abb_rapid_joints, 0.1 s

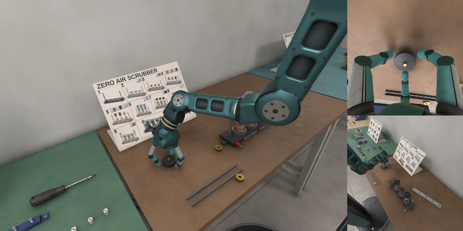R joints -25 5 81 33 -62 121, 392 201 823, 0 0 -100, -28 -96 0, 63, tips 0 -40 152, 35 20 152, -34 20 152. Torso joints 811. Base. Camera -55 435 1336, 72 -44 -53, -56 -83 -8
MoveAbsJ [-24.5,4.7,81.2,33.4,-61.8,120.9], vmax, fine, tool0;
g_MoveTo 62.7;
Set_thumb [0.0,-39.8,152.3];
Set_index [34.6,20.0,152.3];
Set_middle [-34.0,19.6,152.2];
Set_torso [811.0];
Set_base [0.0,0.0,0.0];

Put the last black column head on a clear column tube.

MoveAbsJ [-24.5,4.6,81.3,33.4,-61.8,120.9], vmax, fine, tool0;
g_MoveTo 59.7;
Set_thumb [0.0,-37.8,152.3];
Set_index [32.6,19.0,152.3];
Set_middle [-32.0,18.6,152.2];
Set_base [0.1,0.0,0.0];
